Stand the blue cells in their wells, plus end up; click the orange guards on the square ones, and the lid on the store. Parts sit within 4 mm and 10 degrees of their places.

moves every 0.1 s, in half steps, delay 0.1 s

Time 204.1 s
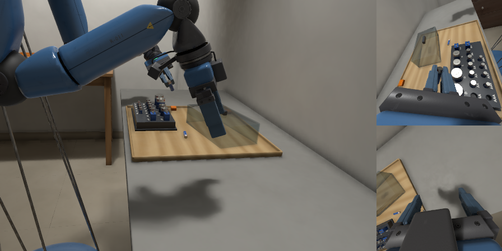C518 R519547398541591508492512401094e423526379 L486553528549548427415545473013e414522505

L443498513448458511500
L445508514448458511500
L449522512451460512500
L452538509453466513500
L466548506464476508500
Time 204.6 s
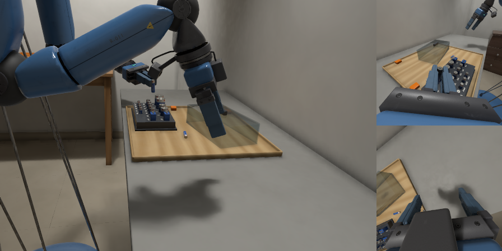C518 R519547398541591508492512401094e423526379 L472554531571522434430516430013e403525496

L484550502483488505500
L494538502494496502500
hold
L500502500
hold
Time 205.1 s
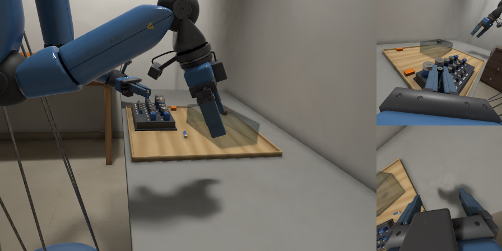C518 R519547398541591508492512401094e423526379 L467565532578513439439500421013e402525496

L499500498
hold
hold
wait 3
L500502500
L501506502501498502500
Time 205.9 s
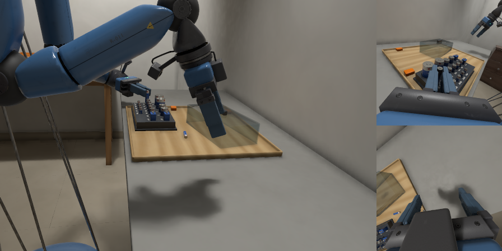C518 R519547398541591508492512401094e423526379 L467565532578514439439500421013e402525496

L501508502
L500510500
L500510500
L500510500
L500512500
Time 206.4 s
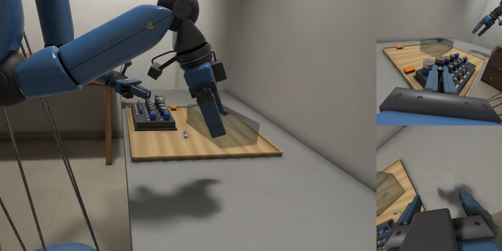C518 R519547398541591508492512401094e423526379 L467567532579514440439500421013e402525497

L500512500
L500510500
L500510500
L500510500
L500508500
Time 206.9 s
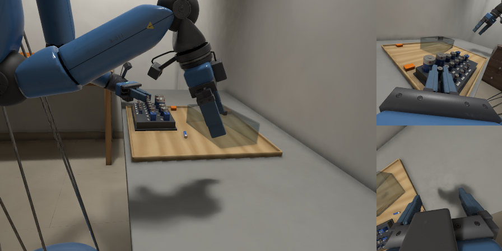C518 R519547398541591508492512401094e423526379 L467570532579514440439500420013e403525499

hold
hold
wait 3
L499500503
hold
hold
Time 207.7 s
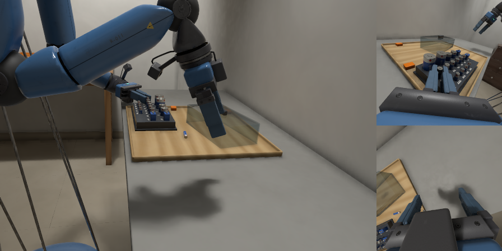C518 R519547398541591508492512401094e423526379 L467571532579514440439500421013e403525499

L501500502500500500510
L501500502500500500506
hold
hold
hold
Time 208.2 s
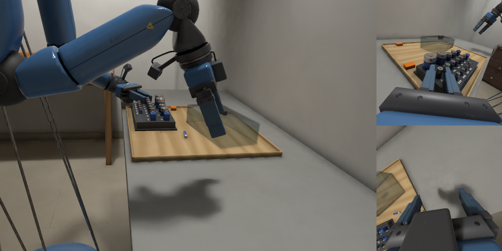C518 R519547398541591508492512401094e423526379 L467571532579514440439500421020e403525500

hold
L500494500
L498478501
L499462498502502499500
L507458491509504501500
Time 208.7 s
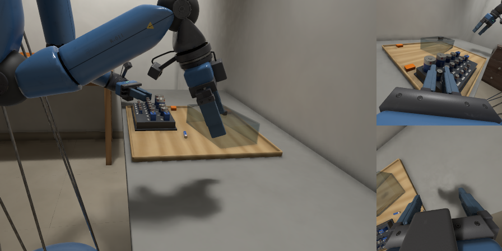C518 R519547398541591508492512401094e423526379 L467568532579514440439500421019e403525499

L513460479519510503500
L523466460532518510500
L533474443542524517500
L539484432544526523500
L539490426545528525500
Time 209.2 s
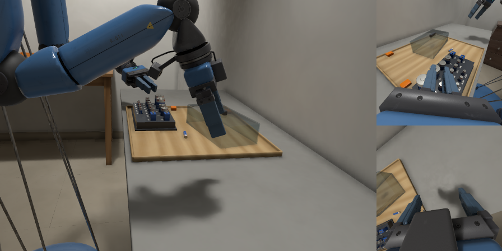C518 R519547398541591508492512401094e423526379 L474559522566539436427513433019e401526489

L538496424543526526500
L536500425541524526500
L537504426540522524500
L537508426538520523500
L539512428537520522500
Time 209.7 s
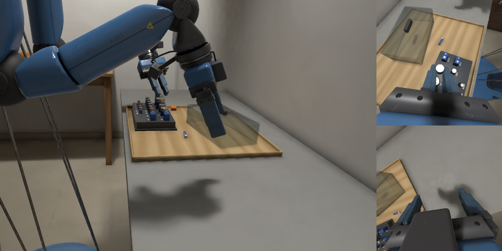C518 R519547398541591508492512401094e423526379 L484559501537577448410515458019e399526484

L541514427538518519500
L544516428537516517500
L546520427537516517500
L548524426539516516500
L544528428541516516500
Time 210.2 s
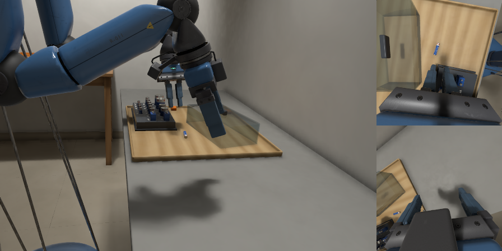C518 R519547398541591508492512401094e423526379 L496564481514596476403509479019e409525486

L535530434542516517500
L527530444537514515500
L515530463524508510500
L504528483511504506500
L498518496
